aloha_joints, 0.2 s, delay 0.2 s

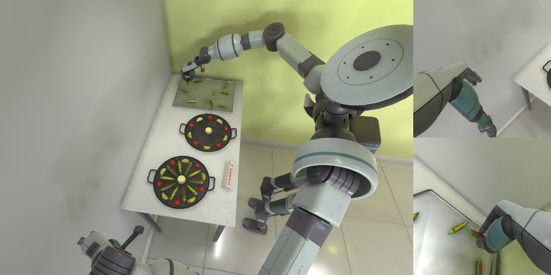R joints 111 50 -124 67 95 -24 2, 894 -478 938, 9 -12 -99, 96 28 5, 3, tips 21 41 153, 24 75 155, 9 54 86. L joints 35 65 11 95 65 -84 0, 638 659 1151, 0 0 -100, -100 0 0, 119, tips 21 13 152, 30 -130 154, 6 -130 154. Torso joints 524. Base. Camera 333 611 1925, 19 -54 -82, -93 -37 3
[0.613, 1.130, 0.193, 1.661, 1.138, -1.463, 0.000, 1.00, 0.021, 0.013, 0.152, 0.030, -0.130, 0.154, 0.006, -0.130, 0.154, 1.937, 0.867, -2.160, 1.168, 1.661, -0.415, 0.039, 0.02, 0.021, 0.041, 0.153, 0.024, 0.075, 0.155, 0.009, 0.054, 0.086, 0.524, 0.000, 0.000, 0.000]

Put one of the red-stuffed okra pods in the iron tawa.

[0.614, 1.131, 0.193, 1.662, 1.138, -1.464, 0.001, 1.00, 0.021, 0.013, 0.152, 0.030, -0.130, 0.154, 0.006, -0.130, 0.154, 1.963, 0.973, -2.118, 1.506, 1.208, -0.482, 0.450, 0.00, 0.021, 0.045, 0.153, 0.024, 0.072, 0.154, 0.009, 0.054, 0.086, 0.523, 0.000, 0.000, 0.000]
